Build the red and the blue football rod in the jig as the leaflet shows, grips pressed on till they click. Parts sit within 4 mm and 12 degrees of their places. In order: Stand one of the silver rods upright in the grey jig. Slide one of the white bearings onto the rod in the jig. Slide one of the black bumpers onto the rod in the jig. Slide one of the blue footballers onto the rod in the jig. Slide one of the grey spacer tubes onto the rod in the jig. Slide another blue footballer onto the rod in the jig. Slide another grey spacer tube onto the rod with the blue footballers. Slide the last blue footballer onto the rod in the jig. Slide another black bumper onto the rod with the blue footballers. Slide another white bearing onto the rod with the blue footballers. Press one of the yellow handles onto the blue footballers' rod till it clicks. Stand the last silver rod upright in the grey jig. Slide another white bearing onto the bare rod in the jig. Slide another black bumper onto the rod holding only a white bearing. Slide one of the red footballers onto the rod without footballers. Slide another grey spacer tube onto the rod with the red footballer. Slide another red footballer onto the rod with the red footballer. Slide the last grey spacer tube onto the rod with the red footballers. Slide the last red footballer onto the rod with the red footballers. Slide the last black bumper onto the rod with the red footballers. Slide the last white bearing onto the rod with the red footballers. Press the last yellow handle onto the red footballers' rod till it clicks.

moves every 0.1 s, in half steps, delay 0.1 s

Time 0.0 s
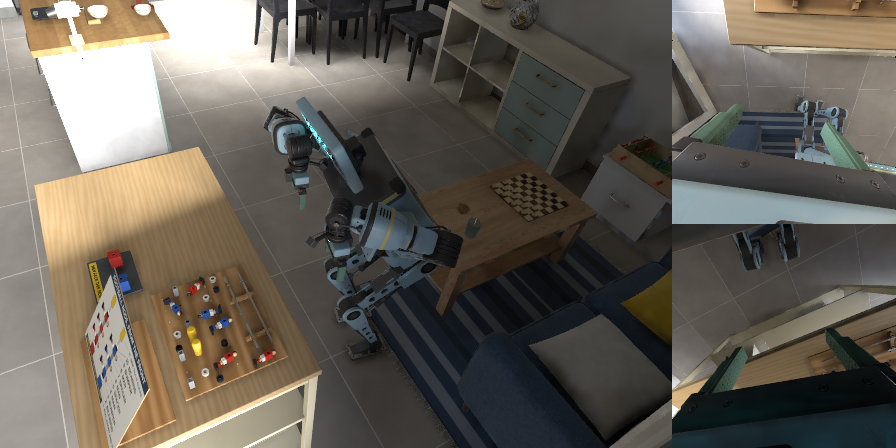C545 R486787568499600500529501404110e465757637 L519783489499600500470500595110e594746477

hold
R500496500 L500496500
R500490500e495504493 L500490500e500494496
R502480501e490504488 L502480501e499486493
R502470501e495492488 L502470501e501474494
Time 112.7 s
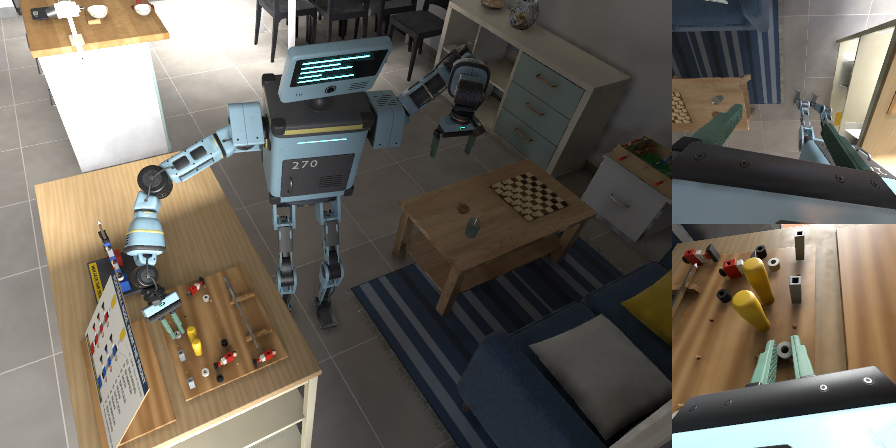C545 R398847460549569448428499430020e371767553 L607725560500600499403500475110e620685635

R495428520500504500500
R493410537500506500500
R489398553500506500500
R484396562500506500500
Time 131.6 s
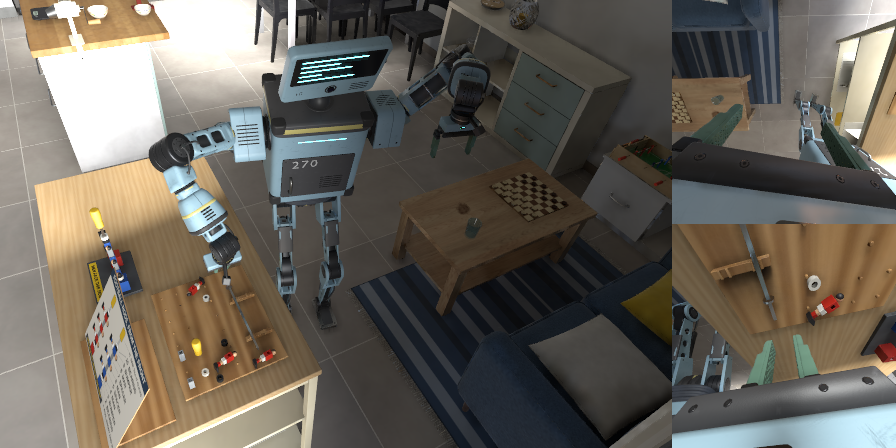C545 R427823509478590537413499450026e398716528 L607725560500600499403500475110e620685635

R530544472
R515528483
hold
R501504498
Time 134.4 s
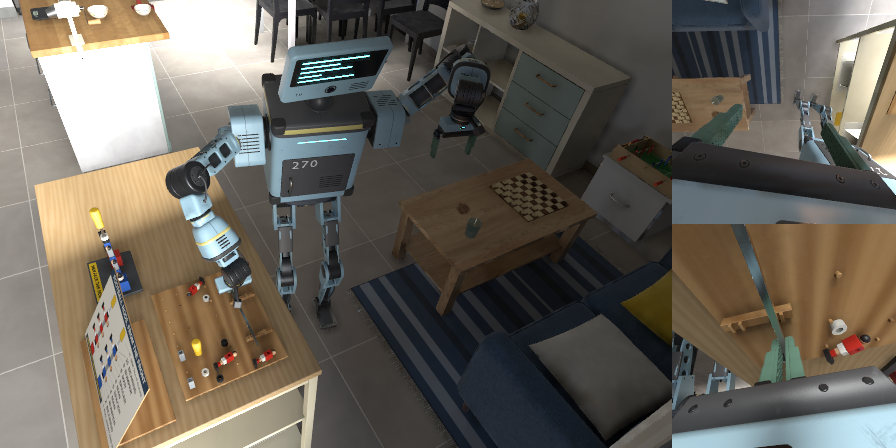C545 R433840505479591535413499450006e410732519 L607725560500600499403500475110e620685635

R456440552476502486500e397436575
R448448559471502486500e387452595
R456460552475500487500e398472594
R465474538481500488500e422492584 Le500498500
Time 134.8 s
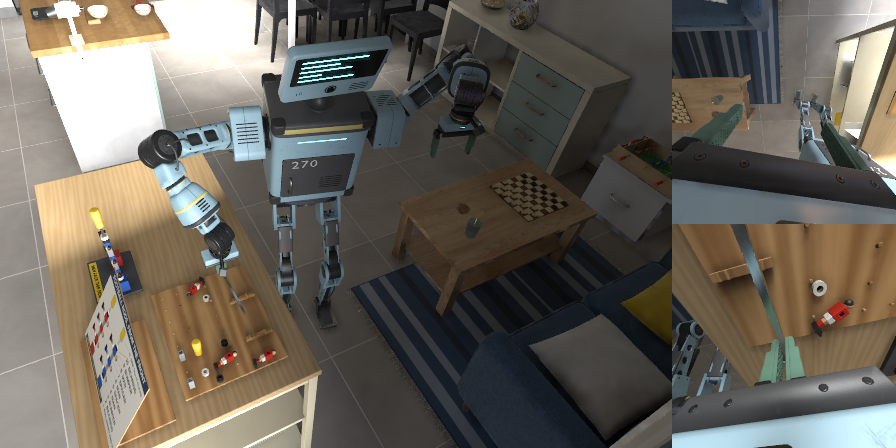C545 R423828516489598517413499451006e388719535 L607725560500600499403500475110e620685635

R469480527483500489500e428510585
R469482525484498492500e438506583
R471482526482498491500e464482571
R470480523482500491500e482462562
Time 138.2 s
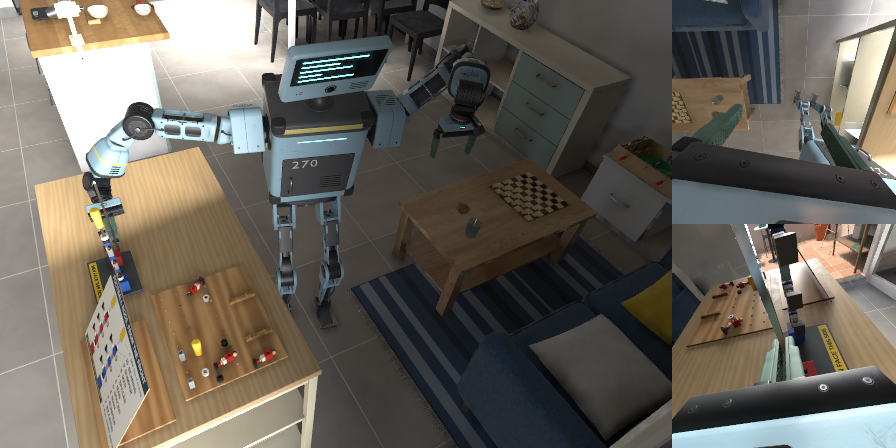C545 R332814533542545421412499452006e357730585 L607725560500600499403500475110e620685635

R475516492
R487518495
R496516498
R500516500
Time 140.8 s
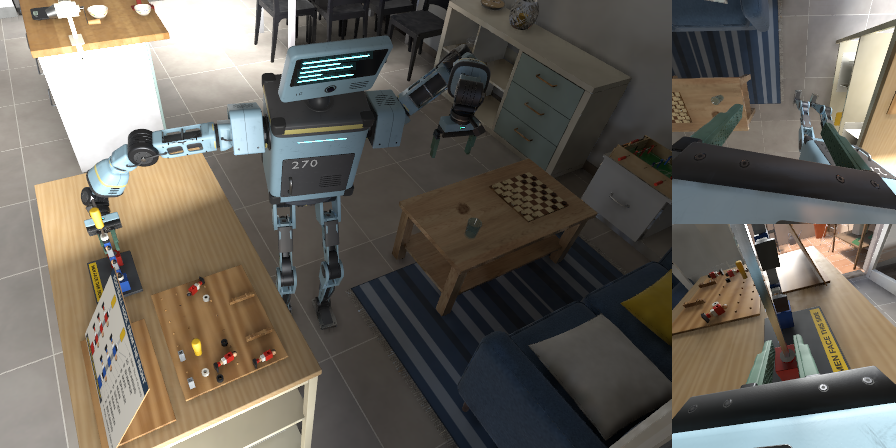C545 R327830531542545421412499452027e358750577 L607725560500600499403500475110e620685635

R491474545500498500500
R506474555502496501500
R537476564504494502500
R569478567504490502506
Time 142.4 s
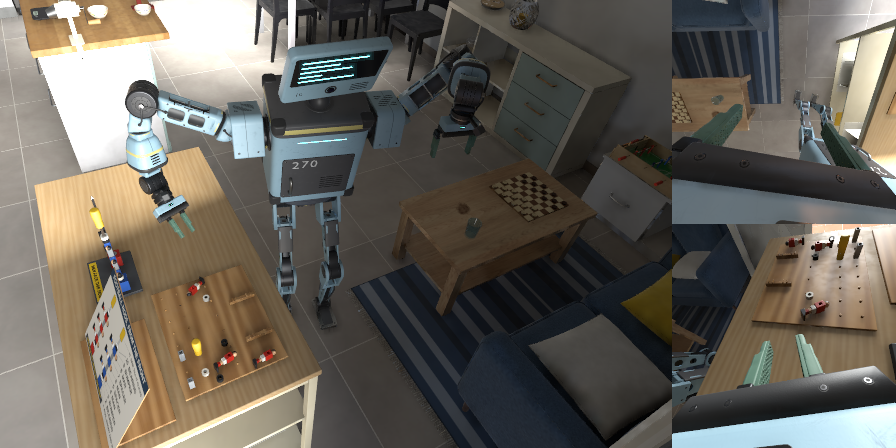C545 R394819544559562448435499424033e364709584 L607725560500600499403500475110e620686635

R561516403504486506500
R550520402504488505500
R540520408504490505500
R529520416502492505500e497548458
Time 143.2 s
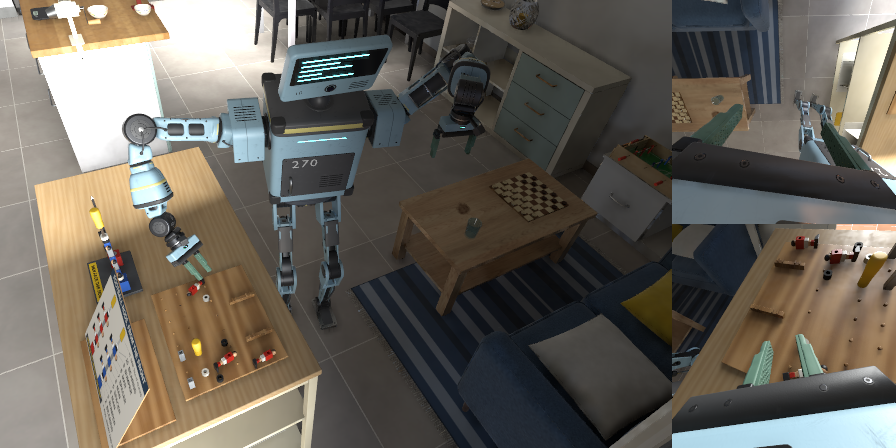C545 R413828506561569462449499414033e363726566 L607725560500600499403500475110e620685635

R505524464e506530471
R503516481e505514482
hold
hold
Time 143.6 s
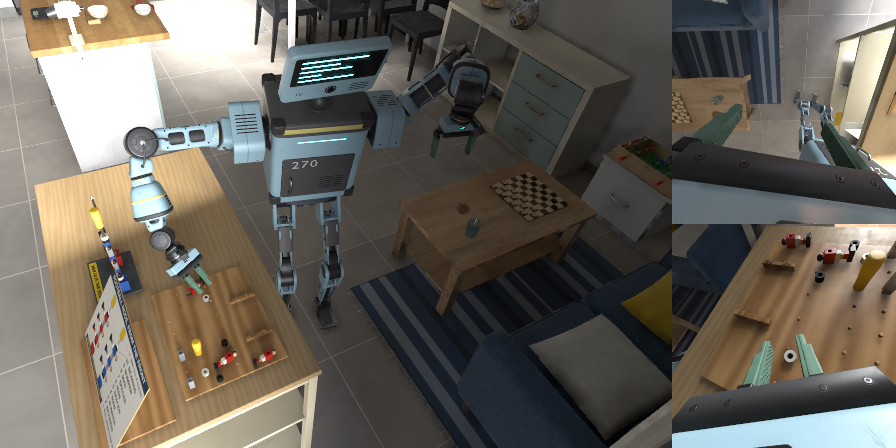C545 R414833498562569463449499414033e365733560 L607725560500600499403500475110e620686635

hold
hold
R501518498
R503538499e503532490
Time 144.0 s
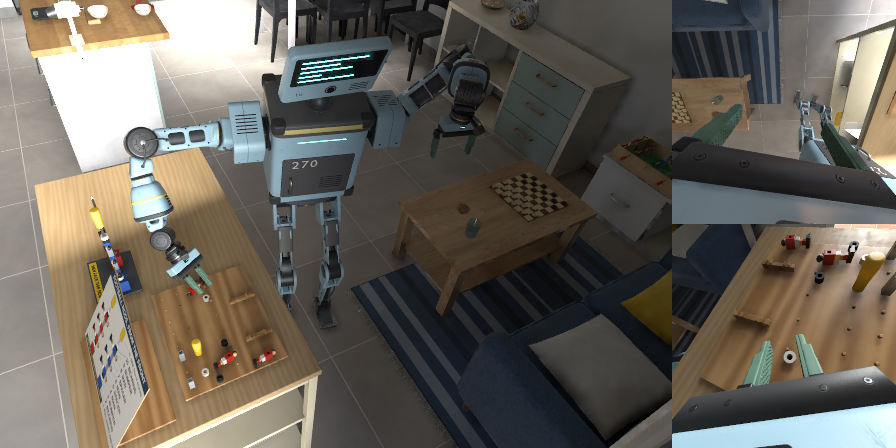C545 R415833497562569462449499414033e364733560 L607725560500600499403500475110e620686635

R500550500e505536482 Le501504498
R500550500e507538481
R498538499e507528486
R497532501e506520488
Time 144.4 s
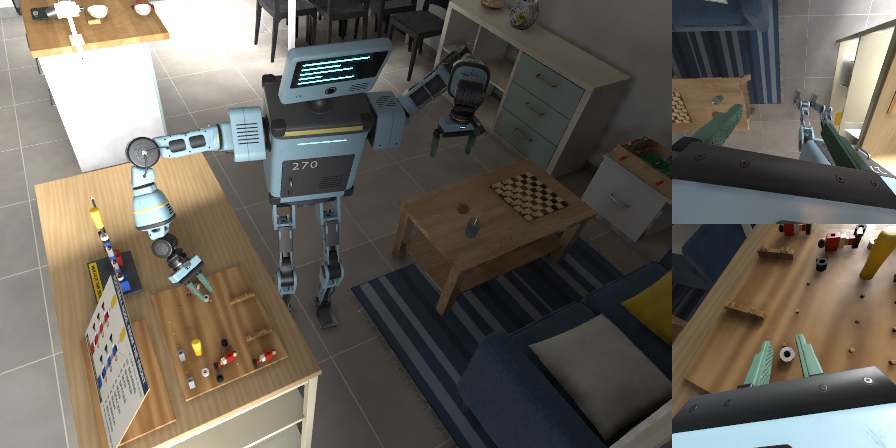C545 R415843497562569463449499414033e365740556 L607725560500600499403500475110e620686635

R500514500
R501508503
hold
hold
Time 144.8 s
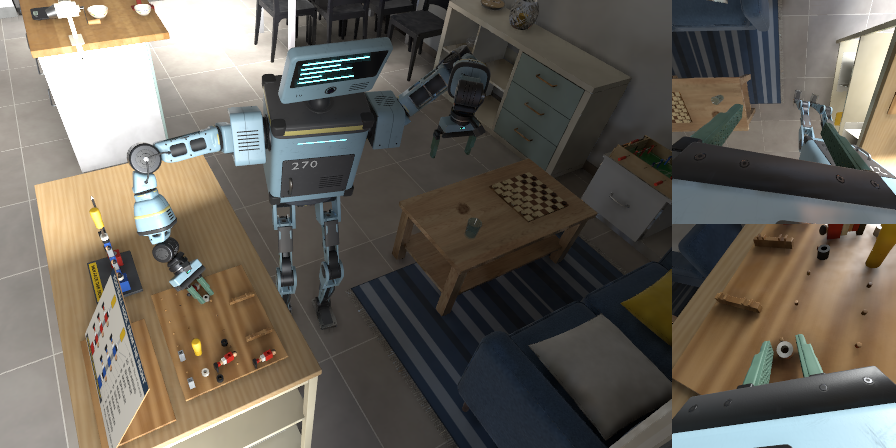C545 R415847497562569463449499414033e366743555 L607725560500600499403500475110e620686635

hold
R500500500500500500467
hold
hold
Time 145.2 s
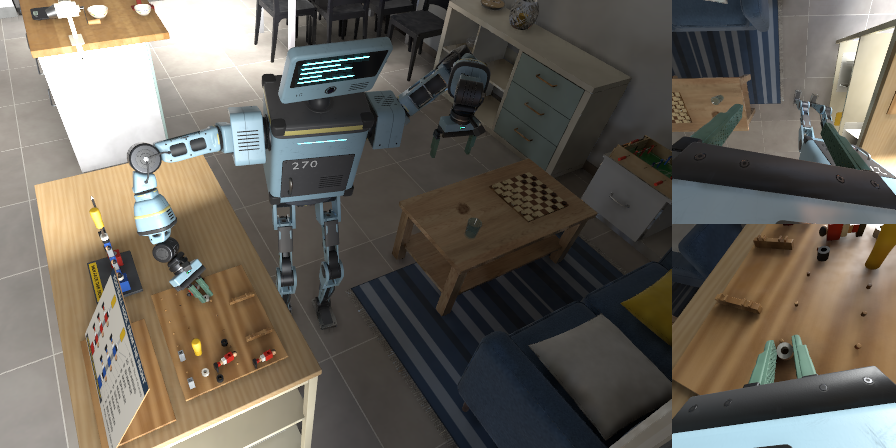C545 R415847497562569463449499414021e366743555 L607725560500600499403500475110e620686635

hold
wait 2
R499480502e499482502
R497460505e501458503
R492450507e501448503
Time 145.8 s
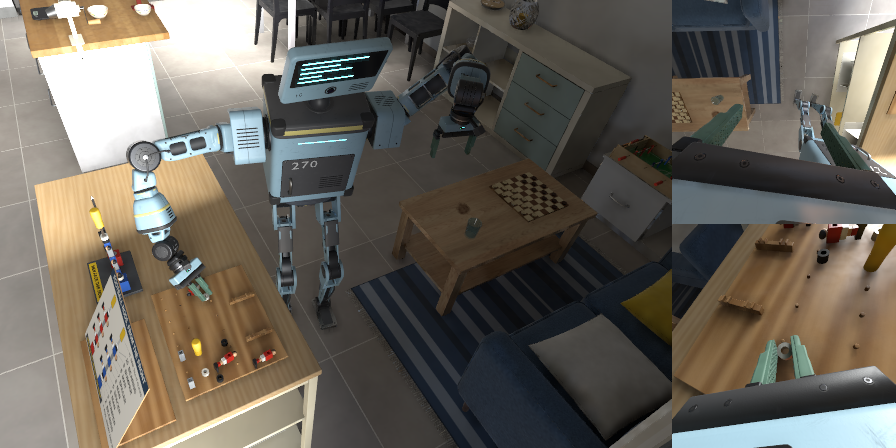C545 R415844497562569463449499414020e366741555 L607725560500600499403500475110e620686635

R484450514e505440503
R478452518e512436499 Le500496500
R470436519e521420497
R451432538e531408496
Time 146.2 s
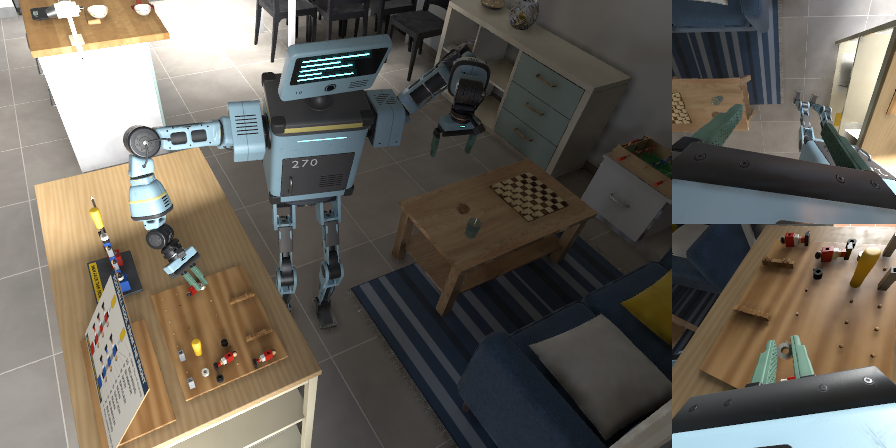C545 R412833499562569462449498414020e367728556 L607724560500600499403500475110e620685636

R441414542e532400512
R433412549501504498500
R427414551501510498500
R423420550500516500500
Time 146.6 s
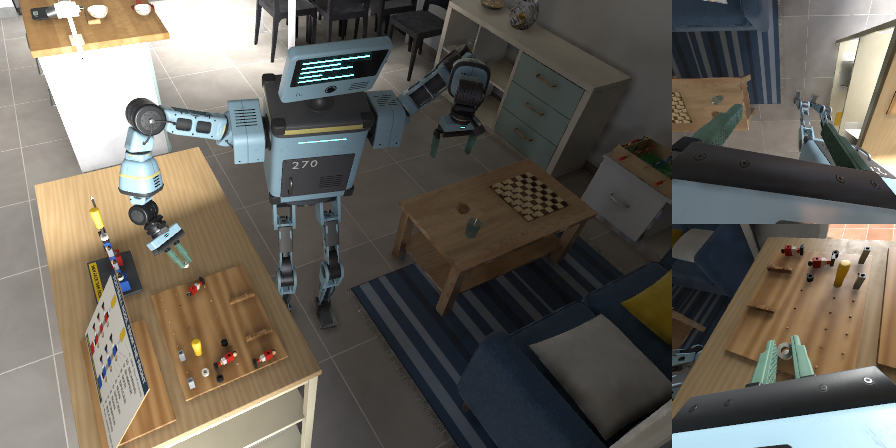C545 R396814510560569460446499416020e374707559 L607725560500600499403500475110e620685635

R423420550500520500500e523434548
R421420550500522500500e525440548
R418420550500522500500e529446540
R416422550503524499500e530454533
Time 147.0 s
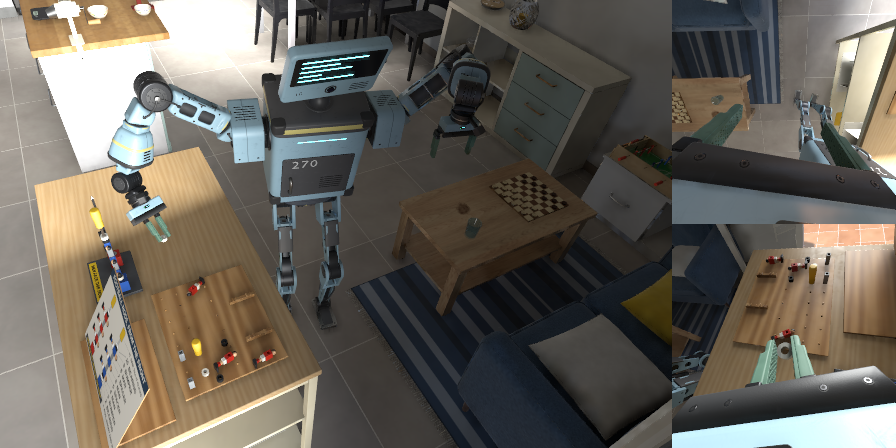C545 R379795521553569450433498426020e379692569 L607725560500600499403500475110e620685635

R417422548503526499500e527460531
R416424547500524500500e522468527
R412424545500522500500e520478514
R410426544500522500500e514488507
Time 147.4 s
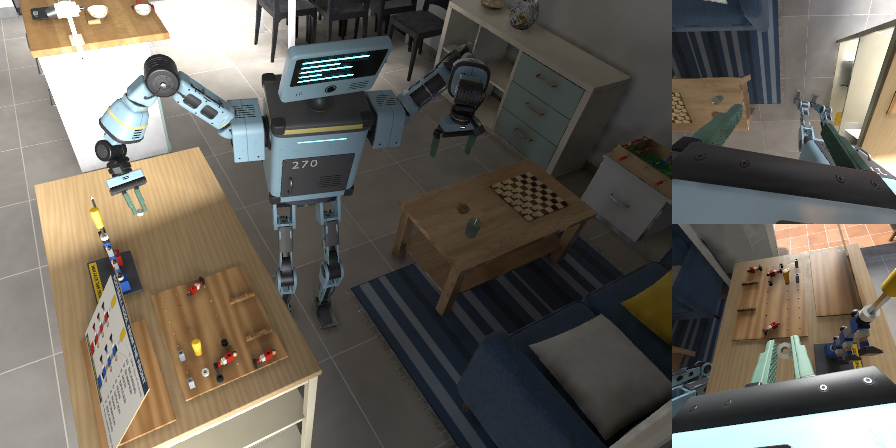C545 R360778532542569441420499440020e385683576 L607725560500600499403500475110e620685635

R411428538500518500500
R415434526500514500500
R426450514500510500500
R446470500
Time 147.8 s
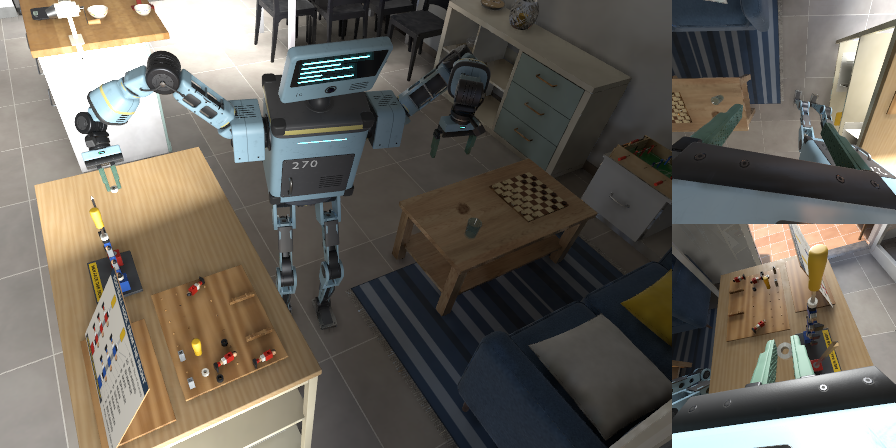C545 R341762540534569436413499451020e386682578 L607725560500600499403500475110e620686635

R467486490
R484496492
hold
hold
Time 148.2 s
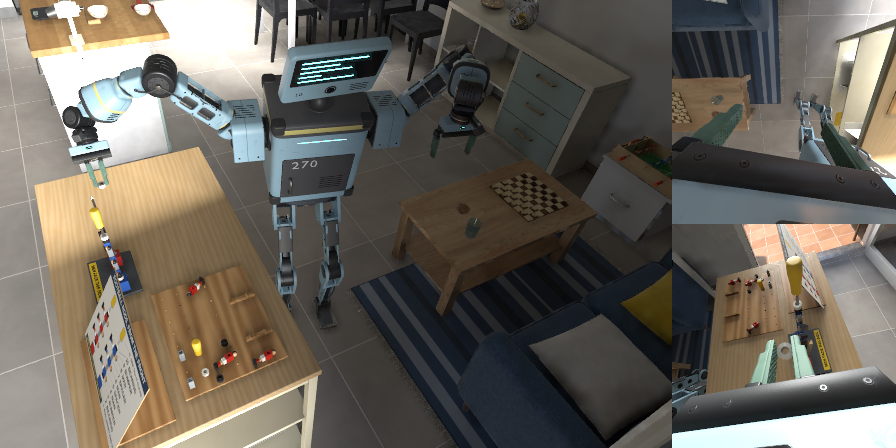C545 R334759539534569436412499452020e383684578 L607725560500600499403500475110e620686635

hold
hold
R488502485
R475502469
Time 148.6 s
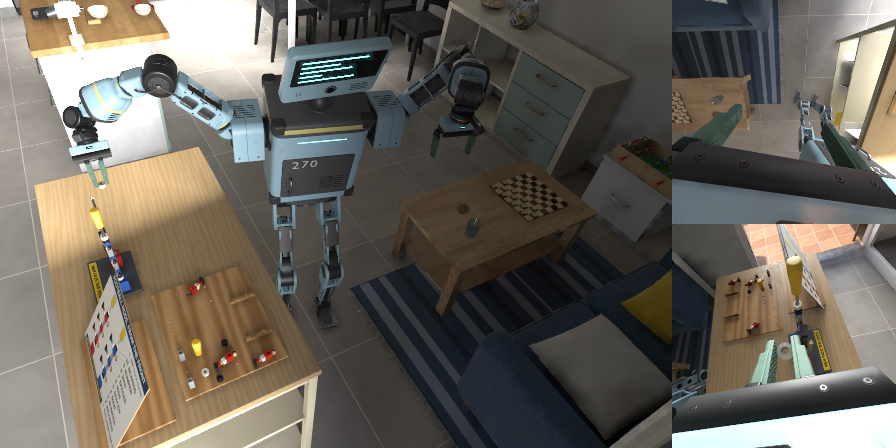C545 R335759539534569436412499452020e383684578 L607725560500600499403500475110e620686635

R470506462
R471510465
R481516479
R492520494
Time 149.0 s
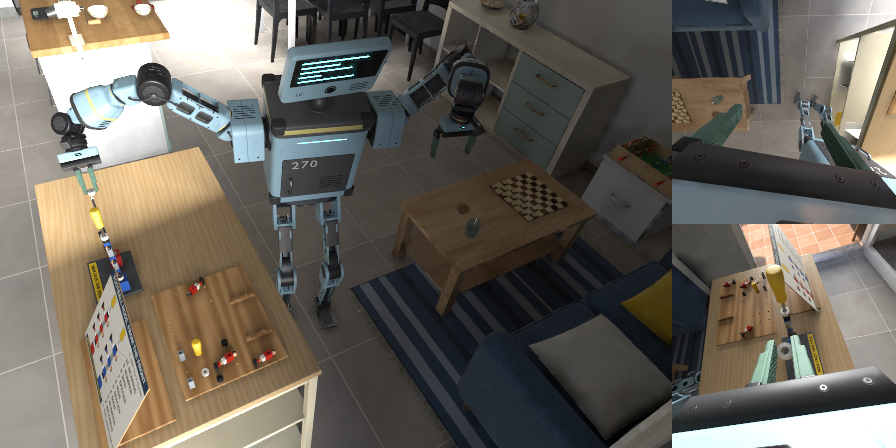C545 R328761531534569436412499452020e379690575 L607725560500600499403500475110e620686635

R498520499
R501520498
hold
R500504500
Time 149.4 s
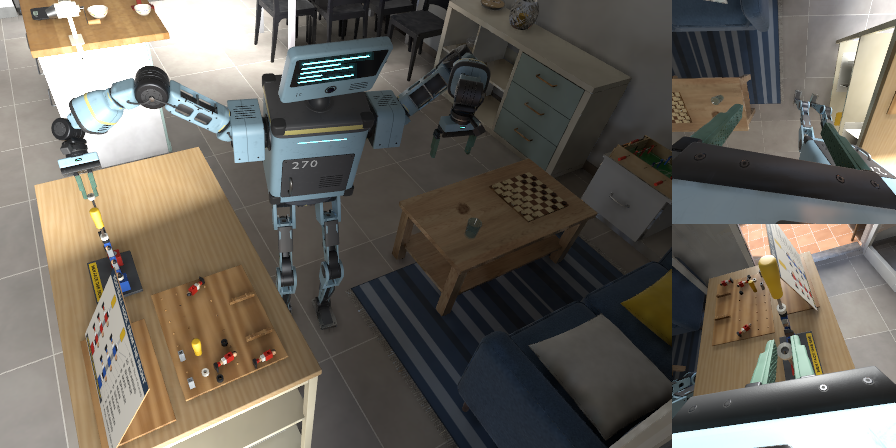C545 R328765530534569436412499452020e377692575 L607725560500600499403500475110e620686635

hold
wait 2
R500520500
R500546500
R500574500
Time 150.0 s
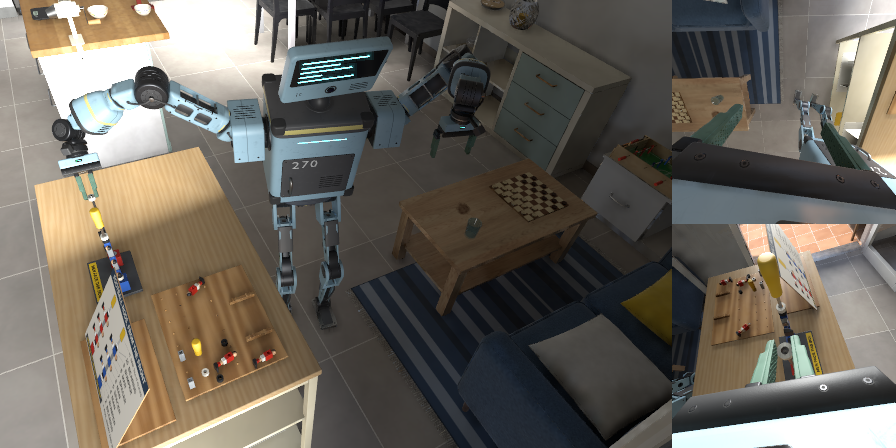C545 R328767530534569436412498452020e376693575 L607725560500600499403500475110e620686635

R500594500
R500608500
R500610500
R500612500
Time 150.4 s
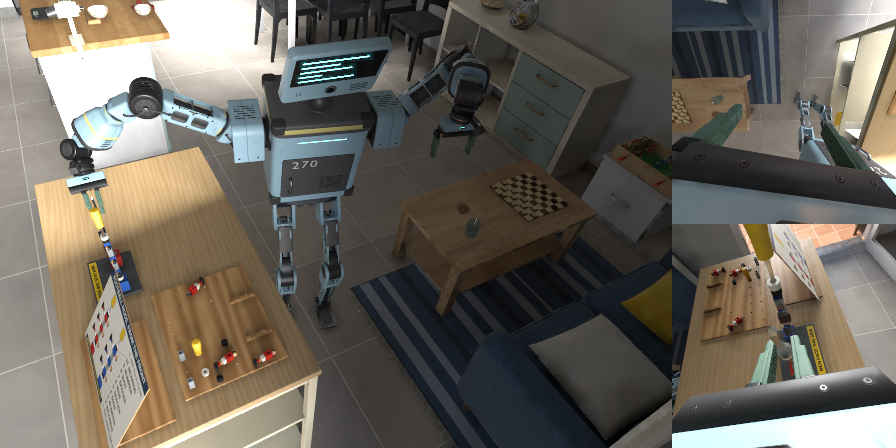C545 R328787530534569436412499452020e370703574 L607725560500600499403500475110e620686635

R500612500
R500612500
R500608500
R500596500
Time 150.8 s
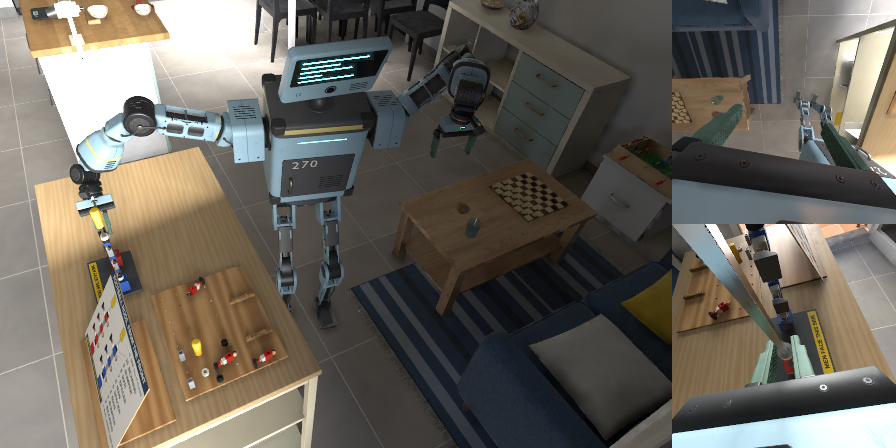C545 R328812530534569437413499452020e362720573 L607725560500600499403500475110e620686635

R500580500
R500556500
R500536500
R500518500
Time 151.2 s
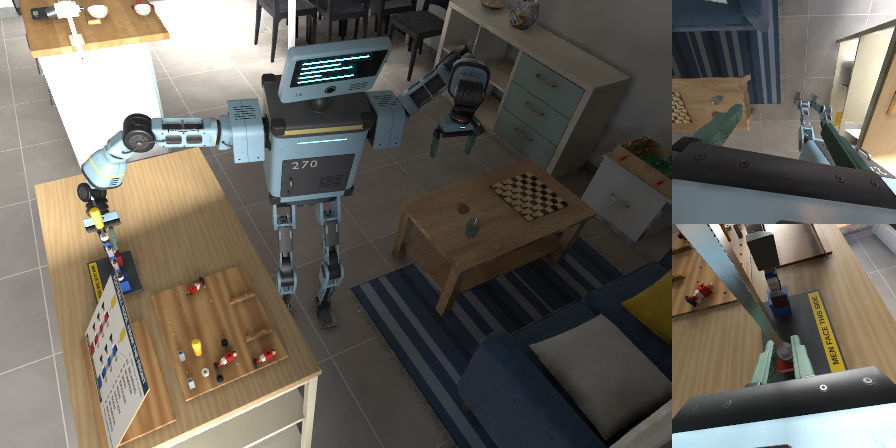C545 R327829530534569436412499452020e359734574 L607725560500600499403500475110e620686635

R500504500500500500513
hold
R500502500
hold
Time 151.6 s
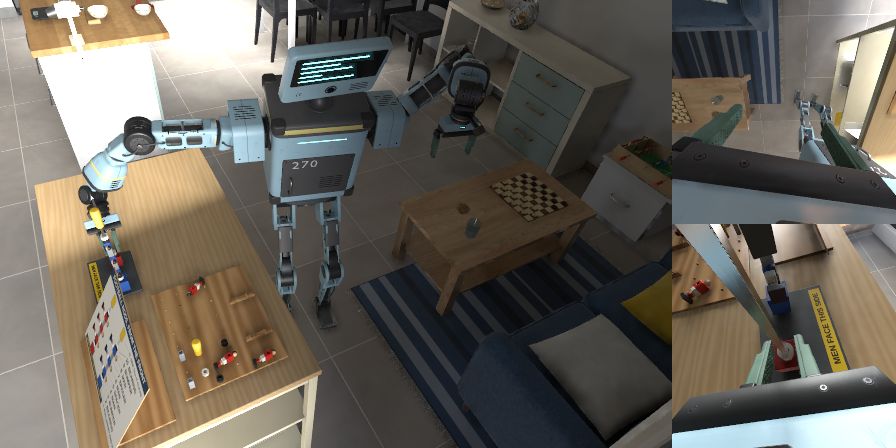C545 R328832530534569436413499452033e359736574 L607725560500600499403500475110e620686635

hold
hold
R492490516
R486478531
R491470545
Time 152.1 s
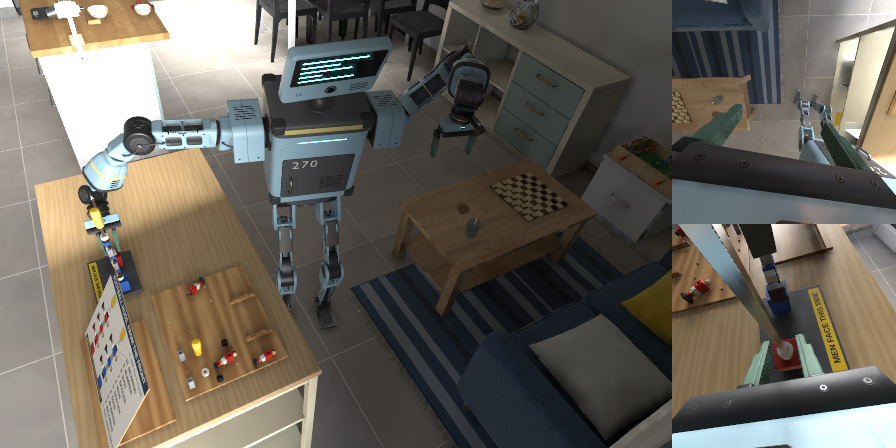C545 R327831532534569436412499452033e359736574 L607725560500600499403500475110e620686635

R507466553e504462505
R543460553e510434507
R578460546
R602466529
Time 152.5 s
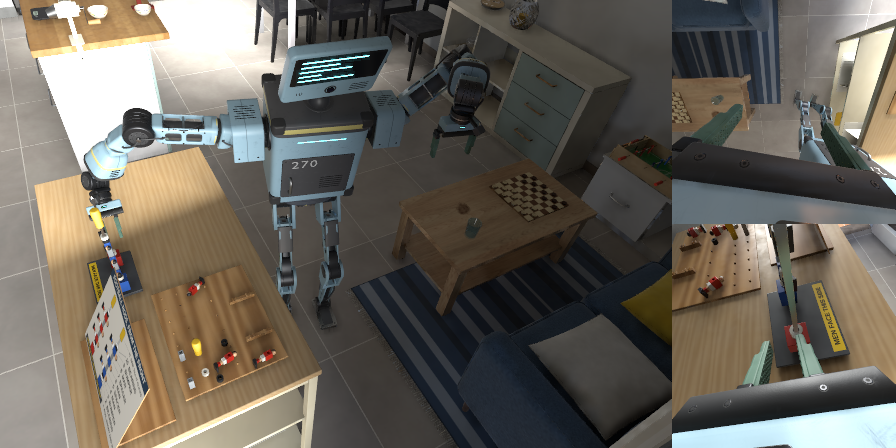C545 R330823542534569436412499452033e360726575 L607725560500600499403500475110e620685635

R614474509500498500500
R616484487
R616490469
R612494456501494498500
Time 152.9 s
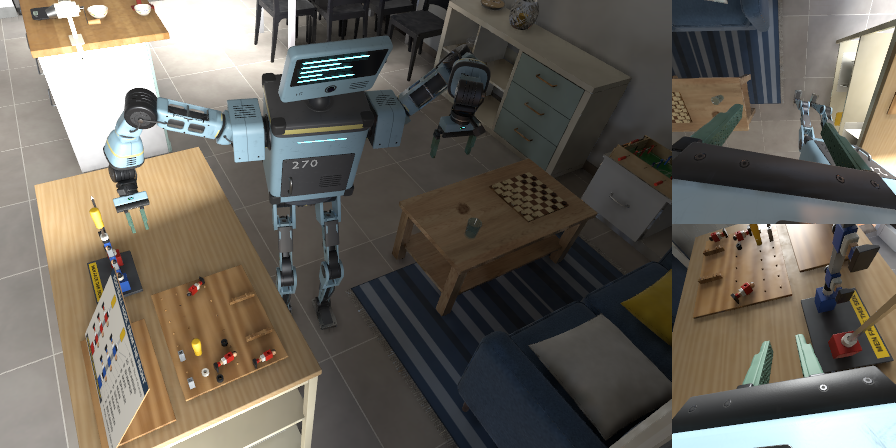C545 R353818545533569436412498452033e365710575 L607725560500600499403500475110e620685635

R609498445500492500500
R604502436500492500500
R598504431501492498500
R592506425501492498500
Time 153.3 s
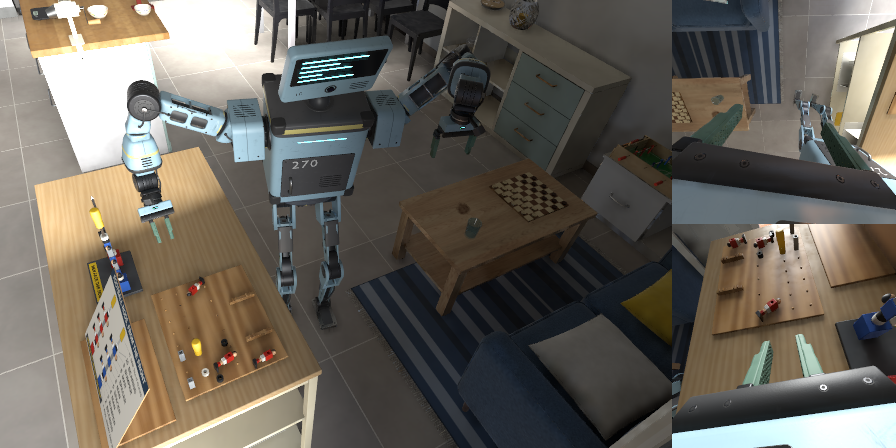C545 R375817536536569437414498449033e368704575 L607725560500600499403500475110e620685635

R588508419500492500500
R584510415500490500500
R580510413500490500500
R575512410500490500500
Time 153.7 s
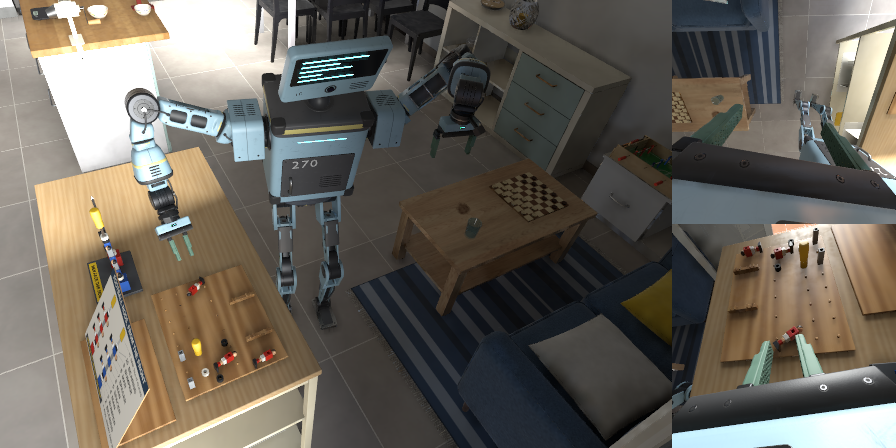C545 R395819519540569440418498443033e366710574 L607725560500600499403500475110e620685635

R568512411500492500500
R552510428500494500500
R536506447498496499500
R528506454497496501500e506526465
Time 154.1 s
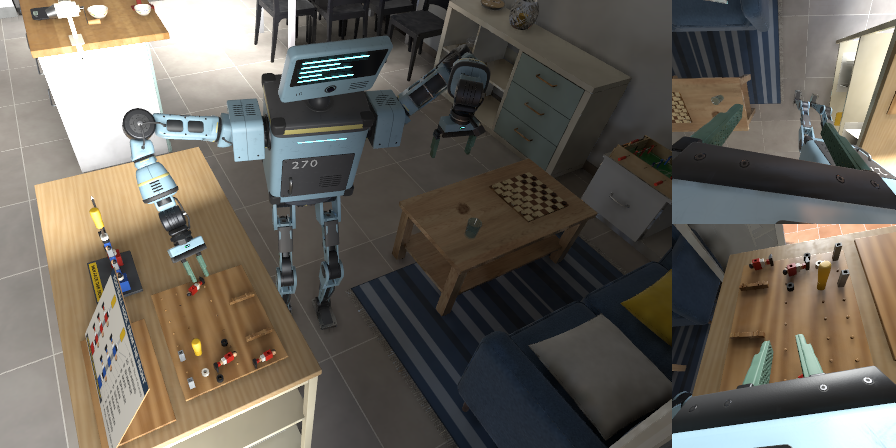C545 R412822498545570444422499437033e361726571 L607725560500600499403500475110e620685635

R527508455e513518457
R527508455500498500500
R524506452500496500500
R524504452
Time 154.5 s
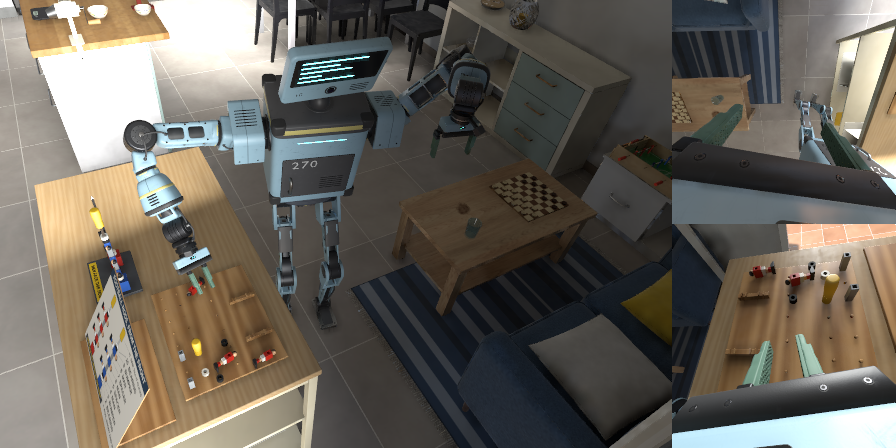C545 R418824489546569444424498435033e364731562 L607725560500600499403500475110e620686635

R526508453500498500500
R528508449500496500500
R529508443
R529510438500498500500
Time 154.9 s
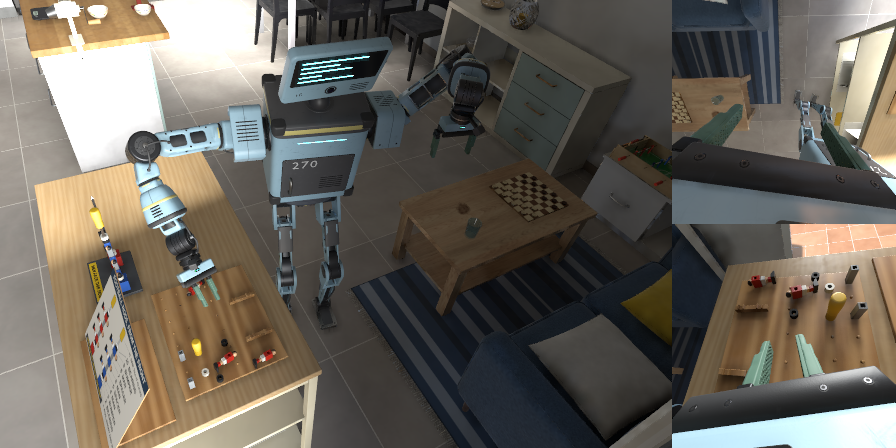C545 R425826477548570446426499432033e368735553 L607725560500600499403500475110e620686635

R528510440497496501500
R522510453
R515508465e520514474
R512506472500500500500e518510478
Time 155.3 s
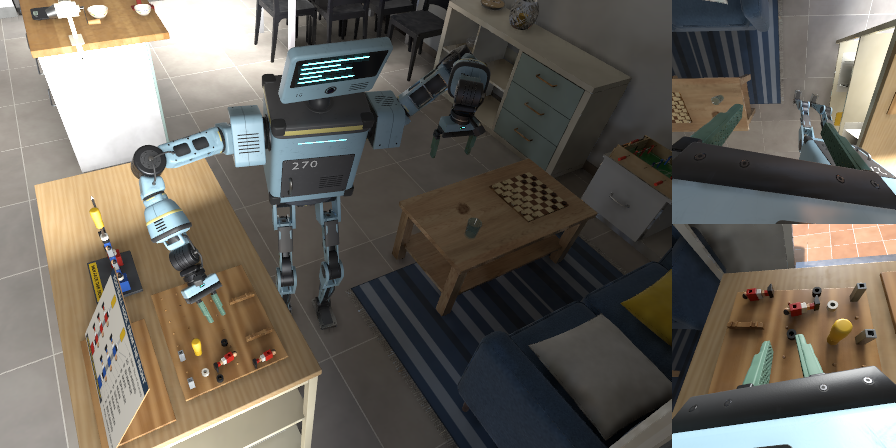C545 R431828465549569447428498431033e373741544 L607725560500600499403500475110e620686635

R512506472e516512481
R511510474e521508477
R511508474e525498472
R508510479500498500500e524496474
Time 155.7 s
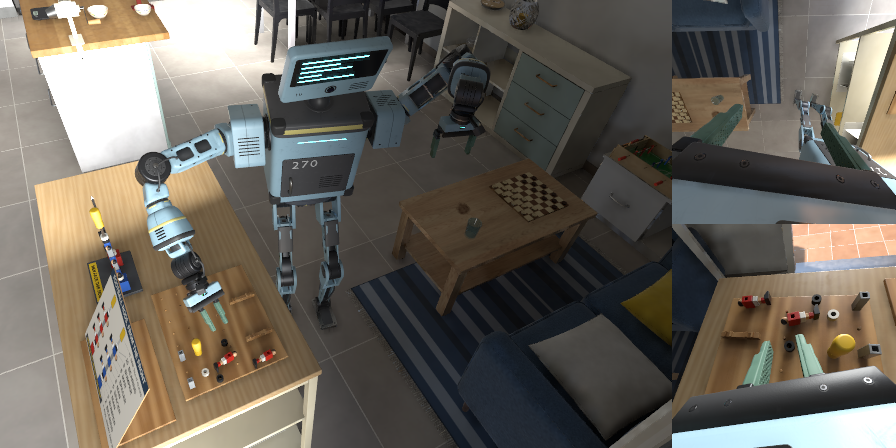C545 R435830458549569447428498431033e377743539 L607725560500600499403500475110e620685635

R505512485e523498478
R505512487e522498480
R503510490e517498484
hold
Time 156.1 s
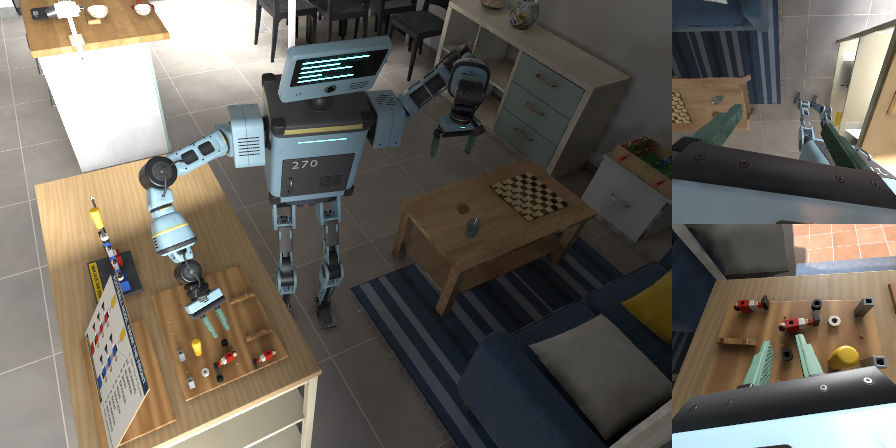C545 R436833454550569448429498430033e383742534 L607725560500600499403500475110e620685635

R501498498
hold
hold
hold
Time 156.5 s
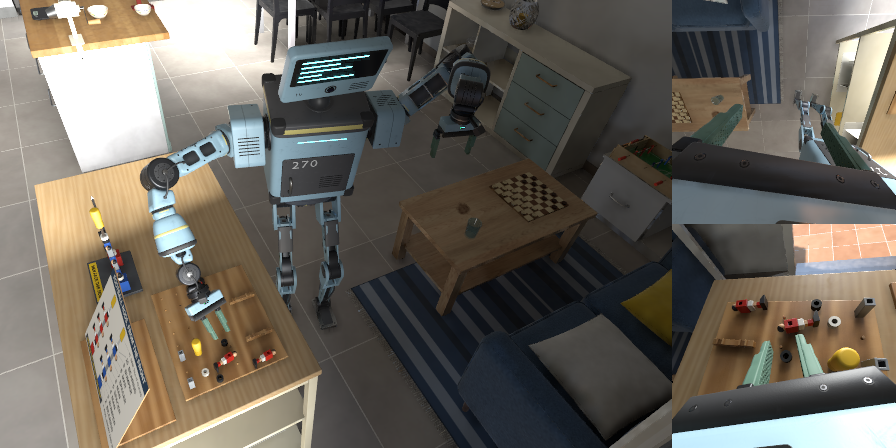C545 R437833454550569448429498430033e384742533 L607725560500600499403500475110e620685635

R502510501e507500495
R504518502e515500488
R506520501e520498483
R504520502e521496481
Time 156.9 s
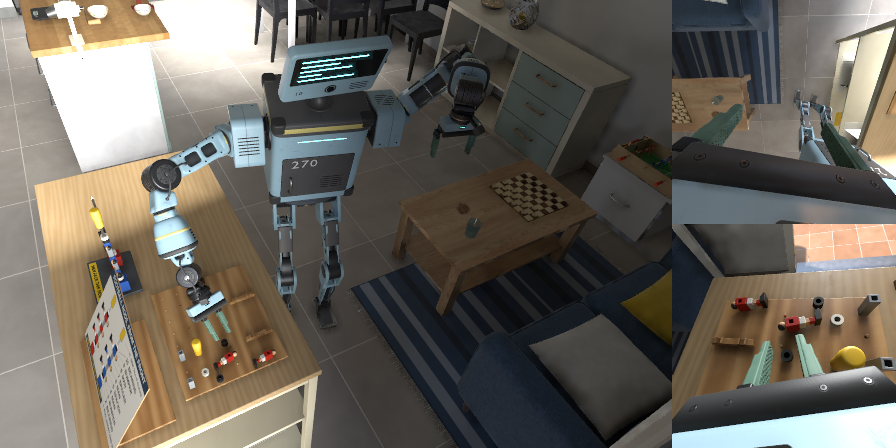C545 R437835454550569448429499430033e385742532 L607725560500600499403500475110e620685635

R504526502501500498500e531496475
R502536501e549496466
R503542499e566498459
R504540502e579496455
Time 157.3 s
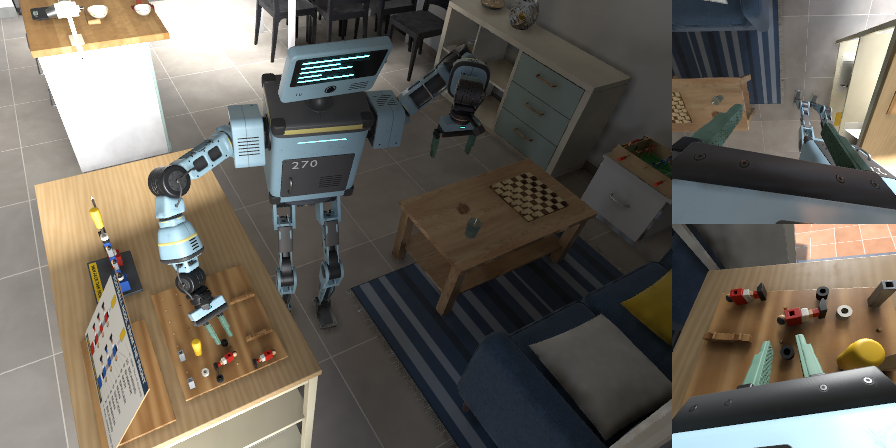C545 R438842454551569448429499430033e393742526 L607725560500600499403500475110e620685635

R500528500e576496460
R496508494e545496478
Re514498494
hold
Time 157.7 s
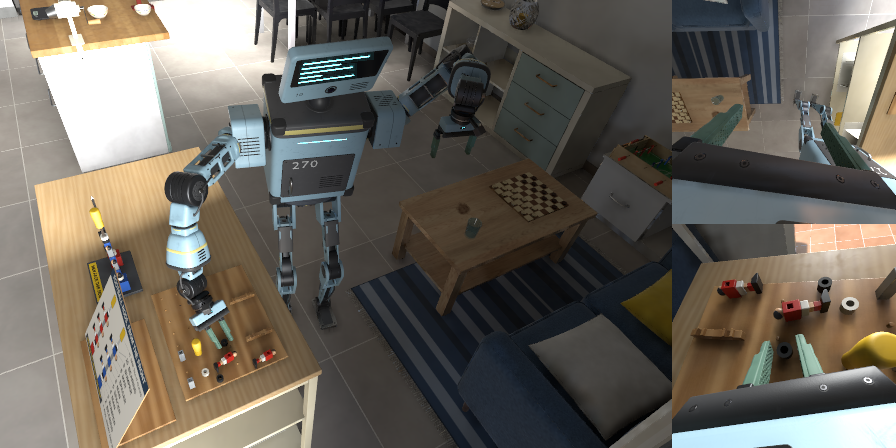C545 R438847454550569448429499430033e407741519 L607725560500600499403500475110e620686635

hold
hold
R502500501500500500467
hold
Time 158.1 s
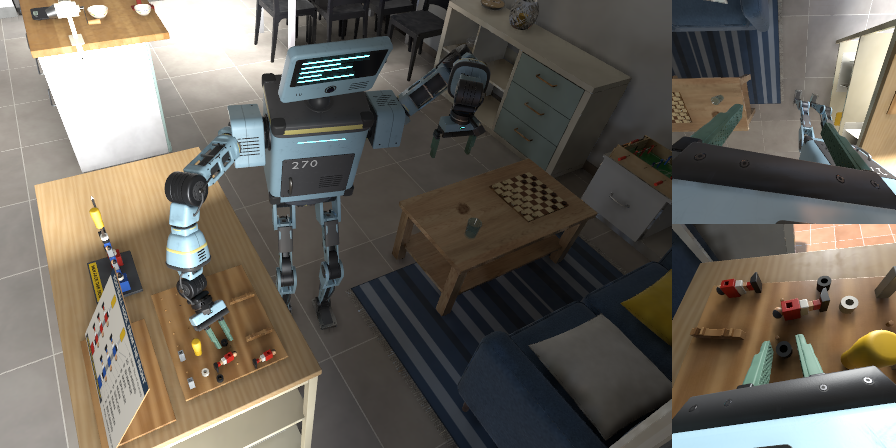C545 R437847454550569448429499430033e407741519 L607725560500600499403500475110e620685635

R500500500
hold
hold
hold
R496480503e483484507
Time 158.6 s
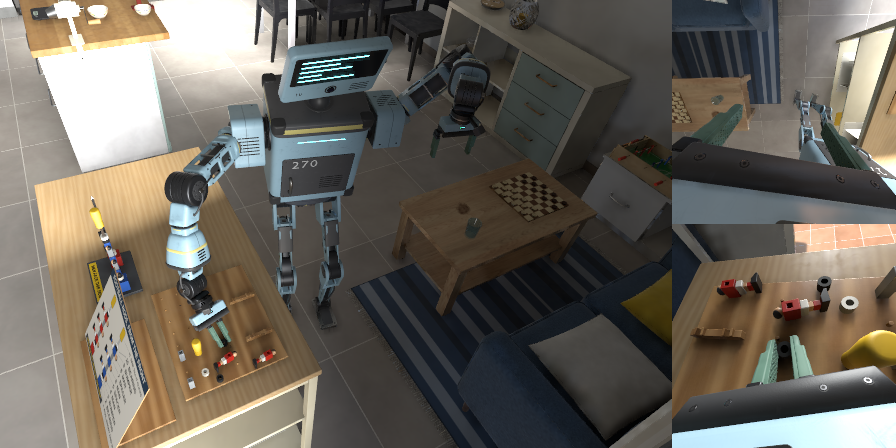C545 R438847454550569448429499430018e407741519 L607725560500600499403500475110e620685635

R490458506e461466520
R470436523e433450540
R453424544e424436553
R440426561e428430562
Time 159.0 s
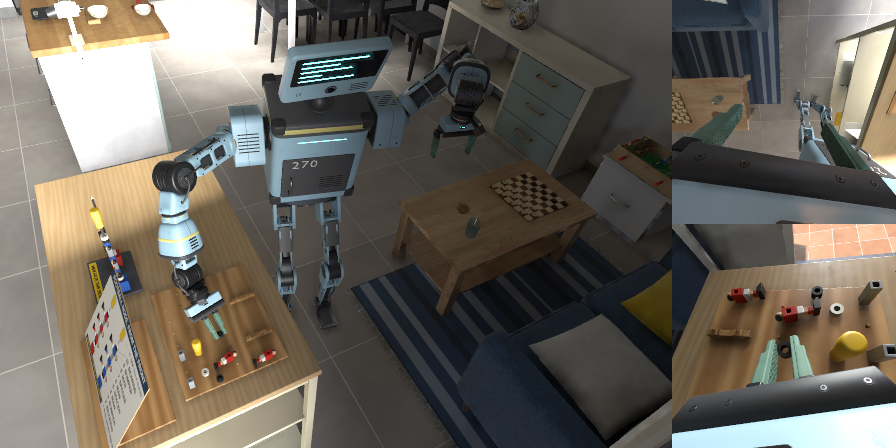C545 R433836457550569447428499430018e399734523 L607725560500600499403500475110e620686635

R434432572e437432567
R432434576e447428569
R431436579e460428570 Le499500502
R430436581496500495500e467434573
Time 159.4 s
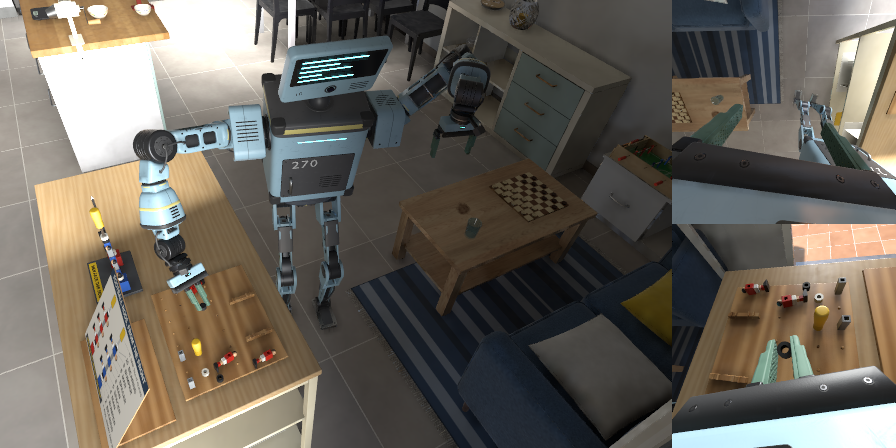C545 R420822471550569447428499431018e384719539 L607725560500600499403500475110e620685635

R429436578491502491500e474438574
R429434578489502490500e483444570
R427434577488502489500e492446563
R426434575488504489500e501450555
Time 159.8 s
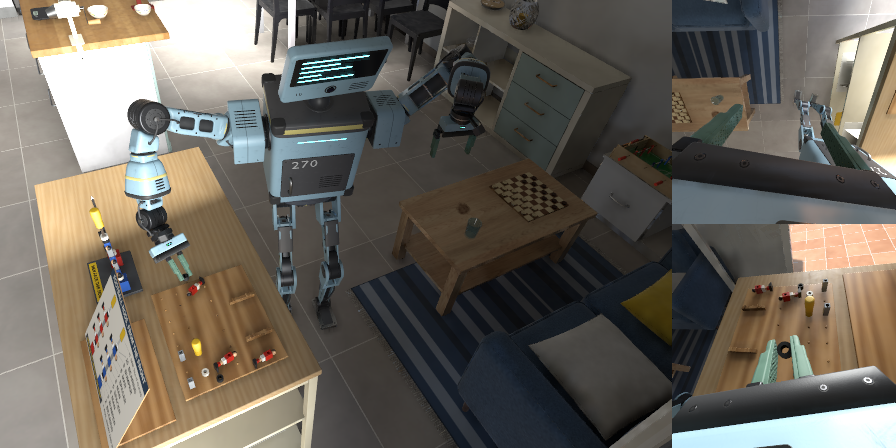C545 R402806490553562442427499432018e377705555 L607725560500600499403500475110e620685635

R423432573489506490500e507452548
R419430571493506492500
R416432567496508495500e507458557
R413434566500510500500e512460556
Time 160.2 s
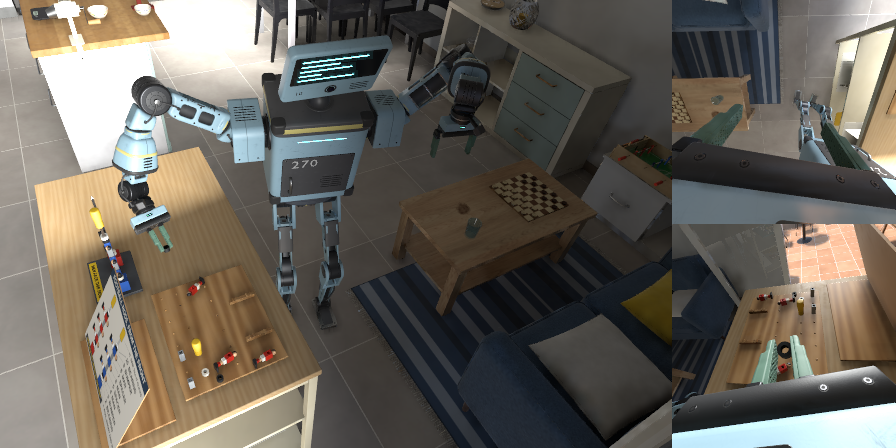C545 R385791506554554435424499436018e378694566 L607725560500600499403500475110e620685635

R409432564504510502500e524460537
R406432558506512505500e530462520
R402434551510512507500e529468510
R400436548513512509500e523476503
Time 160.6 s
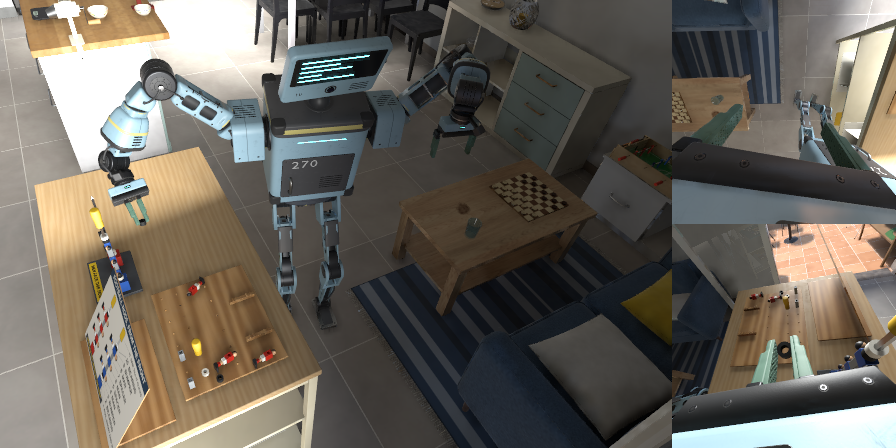C545 R365776520547557432418499443018e383686575 L607725560500600499403500475110e620685635

R395438543515512510500e517486497
R392440535513512509500e503500495
R394446527512510508500e487514495
R408460518506506505500e473526500
